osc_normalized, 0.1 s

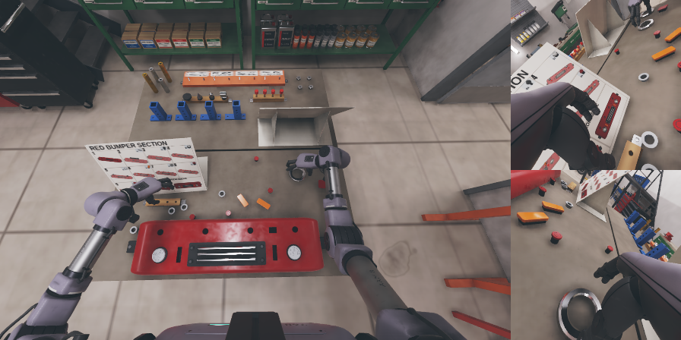R 530 -221 51, 1 3 -100, 32 95 3, 96, tips 14 -10 124, 26 103 125, 5 104 126, -11 40 66, -27 37 60. L 390 391 142, 2 -2 -100, -82 57 -3, 64, tips 15 -8 124, 24 -86 125, 5 -86 126, -11 -40 66, -27 -37 59. Base. Head 0 69. Camera 216 0 875, 36 0 -93, 0 -100 0

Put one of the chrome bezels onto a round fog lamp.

[0.000, -0.001, -0.062, 0.000, 0.000, 0.000, -1.00, 0.000, 0.000, 0.000, 0.000, 0.000, 0.000, 0.000, 0.000, 0.000, 0.000, 0.000, 0.000, 0.000, 0.000, 0.000, 0.000, 0.000, 0.000, 0.000, 0.000, 0.000, -0.33, 0.000, 0.000, 0.000, 0.000, 0.000, 0.000, 0.000, 0.000, 0.000, 0.000, 0.000, 0.000, 0.000, 0.000, 0.000, 0.000, 0.000, 0.000, 0.000, 0.000]
